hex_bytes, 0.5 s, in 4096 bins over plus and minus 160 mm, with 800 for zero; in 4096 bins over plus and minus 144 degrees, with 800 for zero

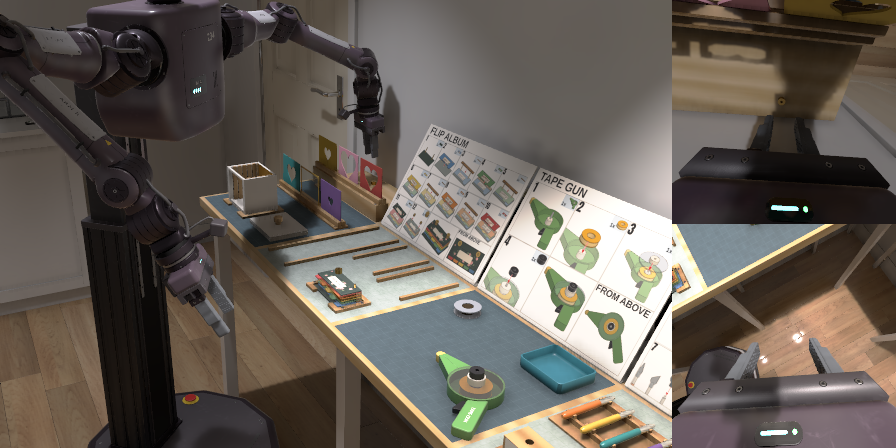R -191 625 1118, 50 87 2, 4 0 -100, 71. L 111 665 2227, 10 99 8, -46 -2 89, 30. Camera 771, 0 38 93, 100 0 0

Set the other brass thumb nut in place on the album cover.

7FF8008008008008005A381A7EC9C88188267FFBA4
